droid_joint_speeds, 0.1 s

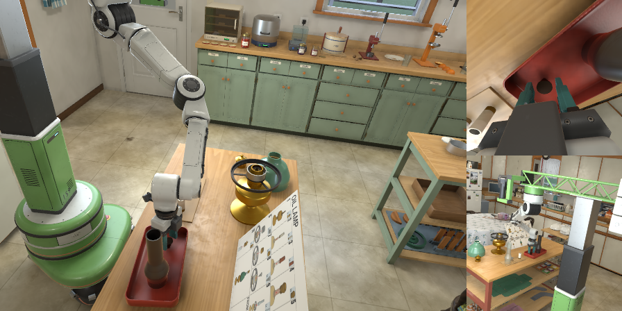R joints 23 64 109 56 -77 -60 -64, 605 -447 41, 0 0 -100, -40 -92 0, 45. Torso joints 605. Base. Camera 782 -1097 840, 0 83 -56, 99 6 9

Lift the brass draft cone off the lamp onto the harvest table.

[-0.05, 0.07, -0.01, 0.14, 0.01, -0.07, -0.06, 0.53, 0.001, 0.000, 0.000, 0.00]
